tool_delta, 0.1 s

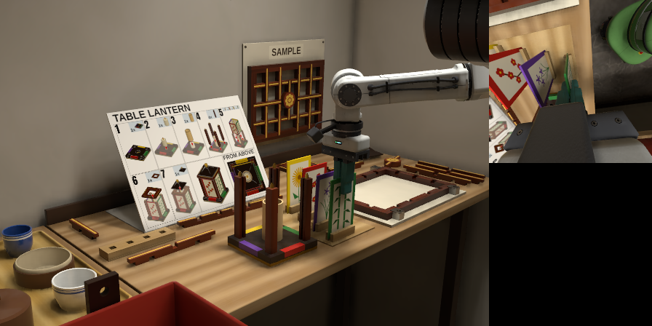R 222 387 1152, 0 100 0, 67 0 -74, 6. Base. Camera 511, 0 28 96, 100 0 0

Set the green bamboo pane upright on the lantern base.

R500500462500500500494
